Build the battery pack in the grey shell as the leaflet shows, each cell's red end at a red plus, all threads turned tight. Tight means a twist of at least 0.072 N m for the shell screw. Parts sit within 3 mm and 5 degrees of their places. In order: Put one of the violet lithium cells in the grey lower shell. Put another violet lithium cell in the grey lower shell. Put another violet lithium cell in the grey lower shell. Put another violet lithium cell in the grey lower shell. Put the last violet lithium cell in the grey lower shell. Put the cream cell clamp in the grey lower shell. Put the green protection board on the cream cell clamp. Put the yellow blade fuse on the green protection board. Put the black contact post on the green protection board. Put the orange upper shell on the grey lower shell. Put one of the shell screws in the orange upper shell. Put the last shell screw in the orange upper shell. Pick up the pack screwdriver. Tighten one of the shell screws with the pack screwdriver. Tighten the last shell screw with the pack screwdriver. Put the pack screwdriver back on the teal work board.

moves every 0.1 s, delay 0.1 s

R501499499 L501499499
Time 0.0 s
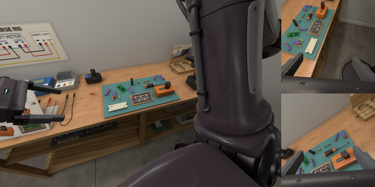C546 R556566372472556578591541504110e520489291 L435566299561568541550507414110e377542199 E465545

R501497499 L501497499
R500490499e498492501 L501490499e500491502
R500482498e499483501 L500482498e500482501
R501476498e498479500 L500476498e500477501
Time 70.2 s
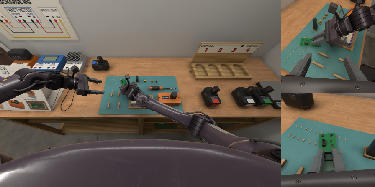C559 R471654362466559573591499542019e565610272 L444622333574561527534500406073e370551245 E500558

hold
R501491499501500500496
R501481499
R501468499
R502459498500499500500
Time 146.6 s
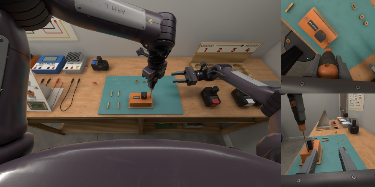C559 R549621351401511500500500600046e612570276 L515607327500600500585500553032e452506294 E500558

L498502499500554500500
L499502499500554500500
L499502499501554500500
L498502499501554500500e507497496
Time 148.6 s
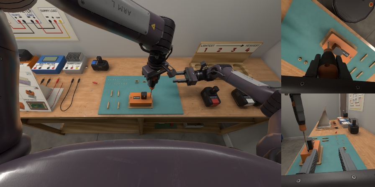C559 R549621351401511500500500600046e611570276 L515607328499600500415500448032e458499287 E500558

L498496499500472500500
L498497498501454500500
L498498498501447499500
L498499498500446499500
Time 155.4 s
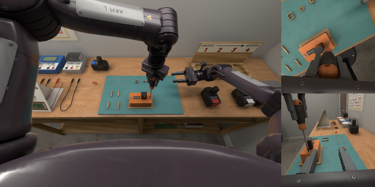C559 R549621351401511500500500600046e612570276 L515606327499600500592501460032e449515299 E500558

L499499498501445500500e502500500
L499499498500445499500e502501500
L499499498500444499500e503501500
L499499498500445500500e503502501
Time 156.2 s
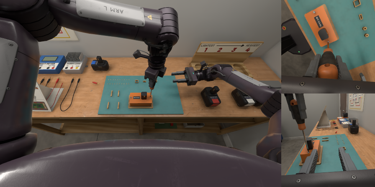C559 R549621351401511500500500600046e612570276 L515606327500600500530500595032e448515299 E500558

L499499499500445500500e503502500
L499500499501447500500e503501500
L499502499501460500500
L499504498500477500500e503505502
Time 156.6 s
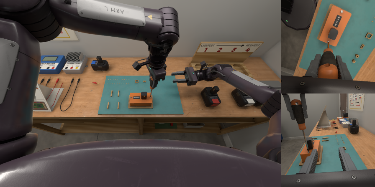C559 R549621351401511500500500600046e612570276 L515607327499600501453499588032e449516299 E500558

L499504498500492499500e503503501
L498502499500505500500
L498502499500526500500
L498502498500544500500
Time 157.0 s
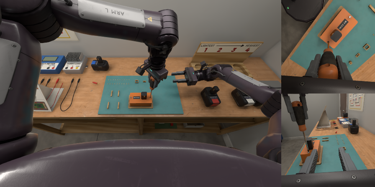C559 R549621351401511500500500600046e612570276 L515607327500600500449500586032e449515299 E500558

L498502498500552500500
L498502498500553500500
L498502498500553501500
L498502498501554501500
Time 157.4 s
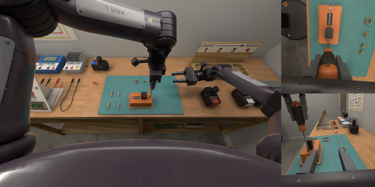C559 R549622351401511500500500600046e612570276 L515607327500600500522500598032e451510296 E500558

L498502498500554500500e510488491
L498502499500554500500
L498502499500554500500
L498502499500554500500
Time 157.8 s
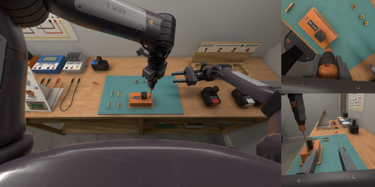C559 R549621351401511500500500600046e612570276 L515607327500600500585500552032e454504292 E500558

L498502499501553500500e513489489
L498502499501553500500e510493493
L498502499501554501500e506500499
L499502499500554501500e505502500
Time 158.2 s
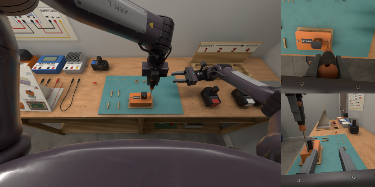C558 R549621351401511500500500600046e611570276 L515607328500600500597500476032e456501289 E500558

L498502500500554500500e504502500
L498502499500554500500e502502501
L498502499500553500500e502503502
L499502499500553500500e502504503
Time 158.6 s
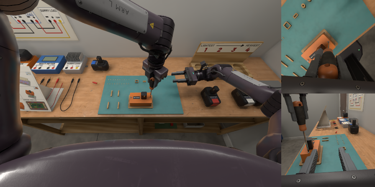C559 R549621351401511500500500600046e612570276 L515607328500600500551500414032e456501289 E500558

L499502499500554500500e502503502
L499502499500554500500e503502501
L499502499500554500500e503502501
L499502499500553500500e503503501
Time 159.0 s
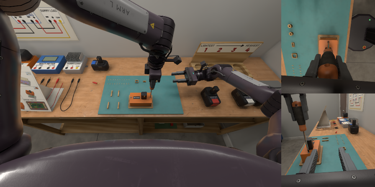C559 R549621351401511500500500600046e612570276 L515607328500600500474500403032e457501289 E500558

L499502499500553500500e502503502
L499502498500550500500
L499502498500532500500
L499502498501512500500
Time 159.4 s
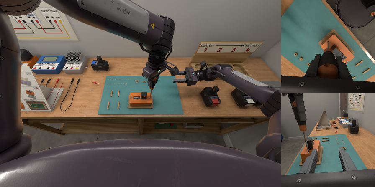C559 R549622351401511500500500600046e612570276 L515608328500600500417500445032e458500288 E500558

hold
hold
L498498499500497500500
L498496499500489500500
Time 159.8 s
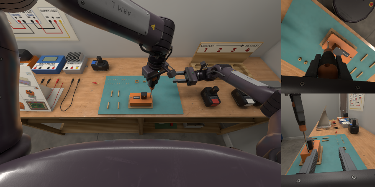C559 R549622351401511500500500600046e611570276 L515608328499600500415500448032e458499288 E500558

L498495499500472500500
L499497499500455500500
L499499498501447499500
L498499498501445499500
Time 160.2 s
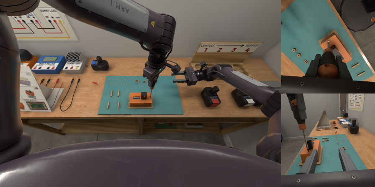C559 R549622351401511500500500600046e612570276 L515606328499600500451500413032e454503291 E500558

L498499499500445500500
L498499499500445500500
L499500498500445500500
L499499498500445500500
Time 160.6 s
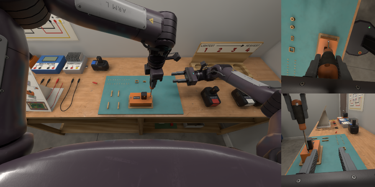C559 R549622351401511500500500600046e612570276 L515606328500600500532500405032e451510296 E500558

L498499498500445500500
L498499498501445500500
L499500498501445500500e500509504
L499500498500444500500e501505502
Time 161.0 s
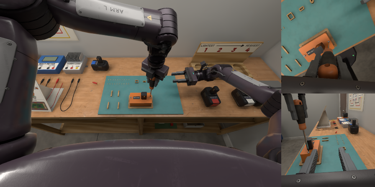C559 R549622351401511500500500600046e612570276 L515606327499600500592501460032e448515299 E500558

L499499497500445500500e502501500
L499499498500445500500e502501500
L499499498501445500500e502501500
L499499499501445500500e503500500
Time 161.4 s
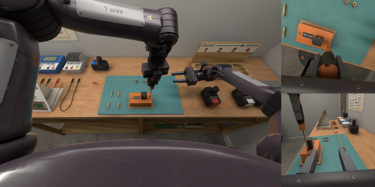C559 R549621351401511500500500600046e612570276 L515606327499600500591500542032e448515299 E500558

L499499499500445500500e503502501
L500499498500445499500e503501500
L500499498500445499500e502502500
L499499499500445500500e503501500
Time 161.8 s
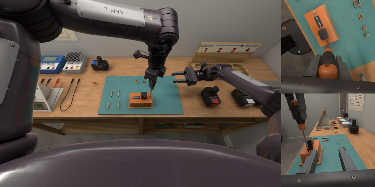C559 R549621351401511500500500600046e612570276 L515606327500600500531500595032e448515299 E500558

L499499499500444500500e505499499
L499500499500447500500e503502501
L499502498500461500500
L499505499500477500500
